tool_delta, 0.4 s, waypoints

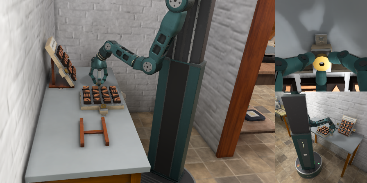R -180 586 1401, 0 100 0, 95 0 -32, 26, tips 0 -21 153, 19 11 153, -18 10 153. Base. Camera 637, 4 41 91, 100 -9 0

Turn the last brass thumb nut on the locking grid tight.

R500501499500500454509t500494499i505503499m496502499 B500500500
